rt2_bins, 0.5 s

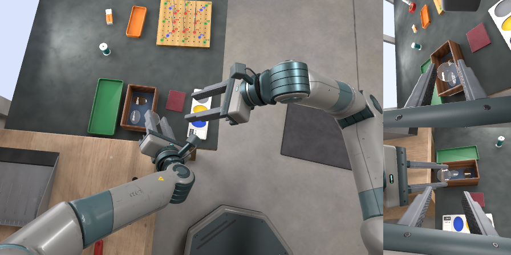R 613 -148 224, 43 58 -69, 64 -74 -21, 60. L 671 -51 134, 78 -19 -60, -61 -49 -63, 43. Camera 438 -23 875, 20 -13 -97, -56 -83 0

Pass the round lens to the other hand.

0 154 171 97 130 133 132 136 129 132 133 139 127 115 178
